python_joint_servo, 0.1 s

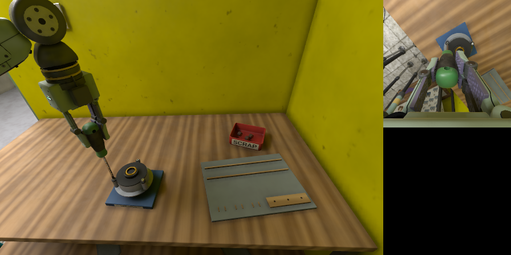R joints -83 112 63 101 63 110 -101, 607 195 246, 0 1 -100, 96 -29 0, 31. Torso joints 609. Base. Camera 359 -165 511, 75 30 -58, 33 -94 -6
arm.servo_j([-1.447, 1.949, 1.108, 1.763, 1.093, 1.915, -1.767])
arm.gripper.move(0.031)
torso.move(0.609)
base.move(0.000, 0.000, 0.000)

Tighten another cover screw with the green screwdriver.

arm.servo_j([-1.446, 1.938, 1.108, 1.761, 1.094, 1.920, -1.258])
arm.gripper.move(0.022)
torso.move(0.608)
